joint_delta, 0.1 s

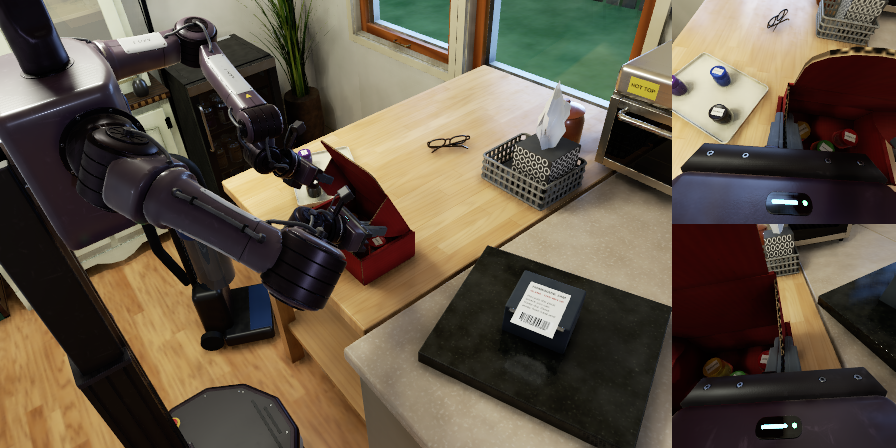R joints 58 59 -113 114 37 -54 -105, 526 -210 128, 87 -3 -50, -5 -100 -4, 2. L joints 86 9 -112 99 -72 -55 6, 523 -2 158, 74 4 -68, 7 -100 3, 2. Torso joints 920. Base. Camera 28 -921 887, 37 67 -64, 83 -55 -10

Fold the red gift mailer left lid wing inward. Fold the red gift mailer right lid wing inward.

R439447460435721572368498 L467474454499494383551498 B500500500
